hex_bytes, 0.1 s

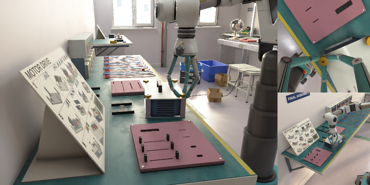R 160 265 760, 0 100 0, -58 0 81, 19, tips 0 -17 198, 13 8 199, -13 8 199. Base. Camera 361, 0 32 95, 100 1 0

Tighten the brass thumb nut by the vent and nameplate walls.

7FC8028027FD803AB1F9D8008107FD7F28007FF800800800800800800
